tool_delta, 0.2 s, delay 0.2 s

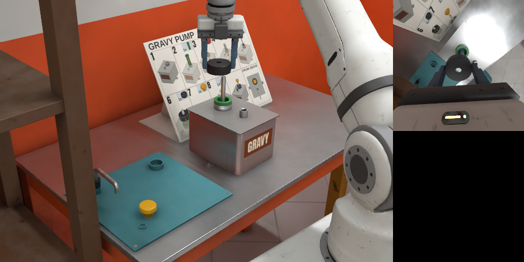R 60 460 1226, 0 100 0, 100 0 2, 61. Base. Camera 1480, 0 47 88, 100 -1 0

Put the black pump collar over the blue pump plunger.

R511514509500500497492 B500500500
